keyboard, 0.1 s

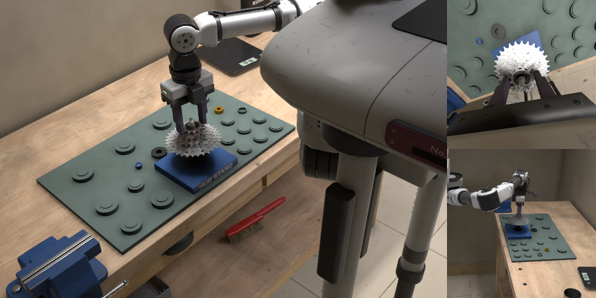R -112 696 989, 0 100 0, 81 1 59, 51. Base. Camera 840, -3 62 79, 100 6 0

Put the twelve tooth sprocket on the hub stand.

> x18
